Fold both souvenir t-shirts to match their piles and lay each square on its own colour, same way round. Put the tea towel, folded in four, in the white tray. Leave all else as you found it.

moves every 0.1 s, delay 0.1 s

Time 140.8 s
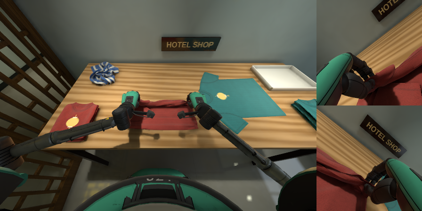C553 R543617344500589545499455589000t516545621i519561626m504559625r488554622l472555609e600587234 L471614340499590544500544410000t517457622i522442626m504443625r488448622l472445609e392572261 E500548

R500508494504500500500t503524488 L500514485504500500500
R500507495 L500512488
R500505497502500500500m501489496r500499500e500500496 L500509492501500500500t501485494i498513495l500501500
Rl500499500 L500505496
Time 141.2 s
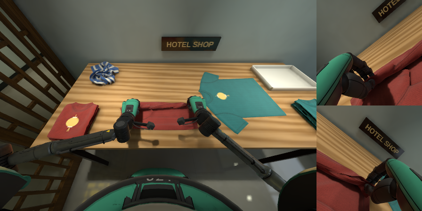C553 R543620341500587549499451587000t516546621i518561626m504560625r488554622l472555609e599588230 L470619334499587549500549413000t517457622i522442626m504443625r488448622l472445609e392573258 E500548

R501501499t503524487i502478491 L500502499i499513495
hold
R500500500r500499499
Rm500488494
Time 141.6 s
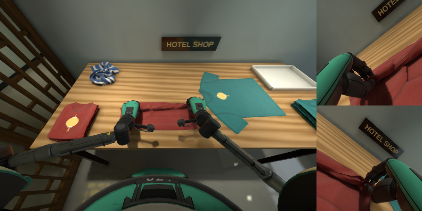C553 R543620341500586550499450586000t518545621i524560626m504560626r488553622l472555609e599588230 L470620334499587549500549413000t516456622i521441626m504443625r488448622l472446609e392573258 E500548

Ri495480492r500499500
Rt501524487 L500500500501500500500t501486494
Rt500514494i497486495m500492496r500502500l500502500 L500499499t500493497i499509497m500503498r500498500l500497500
R500499499t499497500i500495498m500498498r500507500l500506500 Lt499504501i499502499m500498500r500493500l500493500
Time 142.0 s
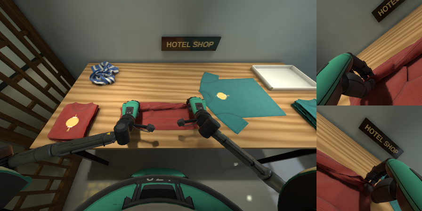C553 R543620341500586550499450586000t517545621i520561626m504559626r488552622l472555609e599588230 L470620334499587549500549413000t516456622i521441626m504443625r488448622l472446609e392573258 E500548

Rt498487502i500502499m500503499r500507499l500507500 L499499499t499512503i500496500m500494500r500489500l500490500
Rt498488503i500501500m501502500r500507500l500507500 L499499498i500497500m500496501r500493500l500493500
R500499499t498485502i500507500m501506500r500508500l500507500 L500499498501500499500t499513501i500493500m500494500r500493500l501493500
R500499499499501500500t500493501i500504500m500504500r500506501 Lt500505500i500497500m500498500r500498500l501497500
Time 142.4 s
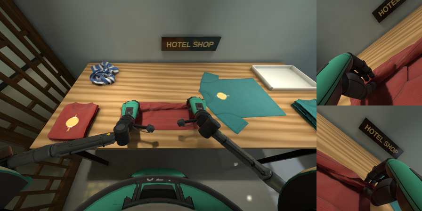C553 R543620341500586550499450586013t515533624i521561625m504561625r487561621l472563609e599587230 L470619333500587550500550413014t515467625i521439625m504438626r488438622l472436609e391573257 E500548

Rt500494500i500505500m500505500r500506500l500506500 L500500499t500505500i500495500m500495500r500495500l500495500
R500499499500500500500t500499500i500502500r500503500 L500499497t500502500i500498500m500497500r500497500l500497500
R501498496t500498500i500503500m500503500r500503500l500504500 L500499493t500503500i500496500m500496500r500496500l500496500
R503497493 L500499488
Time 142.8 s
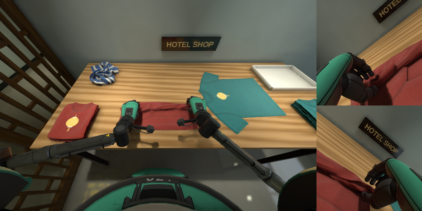C553 R543620340500587550500450587025t515527624i521566625m504567625r487567622l472569609e600587229 L470619332500587550500550413024t515473624i521434625m504433625r488433622l472431609e391573257 E500548

R505496491 L500498482
R508494489 L500497478t500501500
R512491488498500500500 L498496478
R516490490497500500500 L497494481
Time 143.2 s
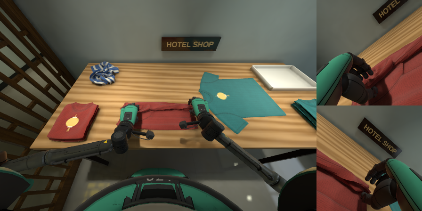C553 R546618336500587550500450587027t515526624i521568625m504568625r487568622l472571609e604583226 L470618324500586550500550414028t515474624i521432625m504432625r488431622l473429609e389573253 E500548

R518488495496499500500 L495491488
R519487498495498500500 L492490495499502500500
R518486500494495499500 L487488501497504500500
R517487502493492499500e530458513 L483487505496506501500
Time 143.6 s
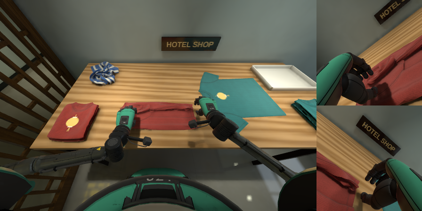C553 R554613334499590544498456590027t515526624i521568625m504568625r487569622l472571609e613573227 L467615320501587549499549413028t515475624i521432625m504432625r488431622l473429609e384568250 E500548

R515487503494490500500 L482487508495508501500
R514489503494490500500 L482487510494508500500
R511491502494490499500 L482488512494508500500
R509491503495490499500 L483489513495508501500
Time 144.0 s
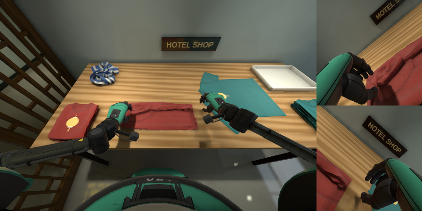C553 R560608335494593535485464592027t515526624i521568625m504568625r487569622l472571609e623555233 L460610323505591542489542410028t515475624i521431625m504432625r488431622l473429609e377554248 E500548

R507493502496492499500 L486492511497506501500
R505495502498495500500 L491494508498504500500
R502498501499498500500 L496497504
hold
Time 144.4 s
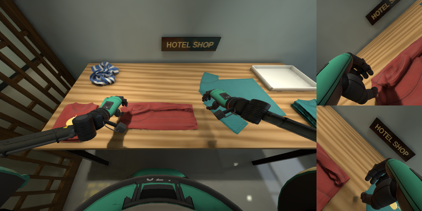C553 R563606335492595530475469592027t515526624i521568625m504568625r487569622l472571609e626546235 L455607327508592537481538409028t515475624i521431625m504432625r488431622l473429609e375548246 E500548

hold
Lt501500500i500499500
Lt520496500i501489501m500492502r500498500
Lt543473490i503458495m500475504r499486503l498493500
